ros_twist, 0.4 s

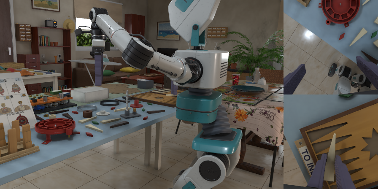R 344 -437 78, 0 0 -100, 78 -63 0, 21. L 359 420 271, 0 0 -100, 56 -83 0, 128. Base. Camera -293 1272 427, 46 -87 -20, -88 -47 3

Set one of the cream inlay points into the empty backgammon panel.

right_twist: {linear: {x: -0.005, y: -0.136, z: -0.014}, angular: {x: 0.01, y: 0.01, z: -1.22}}
right_gripper: {position: 0.012}
left_twist: {linear: {x: 0.000, y: 0.000, z: 0.000}, angular: {x: 0.00, y: 0.00, z: 0.00}}
left_gripper: {position: 0.128}
cmd_vel: {linear: {x: 0.000, y: 0.000}, angular: {z: 0.000}}
